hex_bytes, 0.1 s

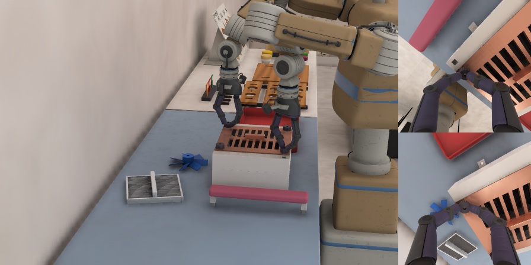R 94 656 1881, 0 100 0, 76 0 -65, 16, tips 0 -17 144, 0 16 145. L 248 651 1663, 0 100 0, -60 0 80, 8, tips 0 12 142, 0 -13 144. Base. Camera 1576, 0 35 94, 100 0 0

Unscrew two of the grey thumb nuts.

8067FA8007FE80055FFE48008008008008008008008008008027FE559FF18008008008007F280D800800800
